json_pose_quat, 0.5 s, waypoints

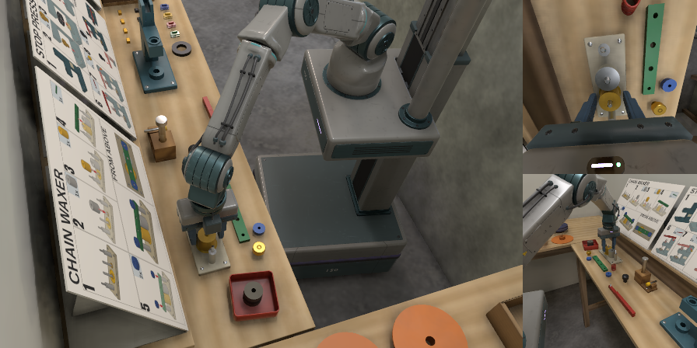R 494 471 45, 0 1 -100, -98 -19 0, 48. Camera 552 1019 996, -16 -58 -79, -99 13 10
{"arm": {"position": [0.494, 0.471, 0.045], "rotation": [0.003, -0.772, 0.636, 0.004], "gripper": 0.048}}

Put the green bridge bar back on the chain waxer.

{"arm": {"position": [0.489, 0.466, 0.087], "gripper": 0.043}}
